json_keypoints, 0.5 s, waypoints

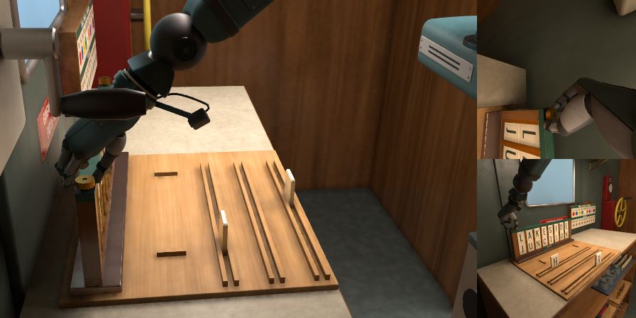R -69 762 207, 32 28 -90, -63 77 1, 16, tips 15 25 125, 15 67 126, 6 44 74. Base. Camera -823 661 597, 89 -14 -43, -14 -99 3
{"arm": {"points": [-108.1, 728.7, 315.2, -58.2, 748.6, 206.5, -80.8, 776.1, 207.0], "thumb": [15.2, 24.6, 125.0], "index": [15.3, 66.9, 125.8], "middle": [6.1, 43.6, 74.3]}, "base": [0.0, 0.0, 0.000]}

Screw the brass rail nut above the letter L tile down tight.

{"arm": {"points": [-107.1, 732.3, 317.4, -63.5, 754.4, 207.4, -75.8, 770.2, 207.5], "thumb": [16.6, 40.7, 120.4], "index": [17.7, 51.3, 121.7], "middle": [6.1, 43.7, 71.9]}}
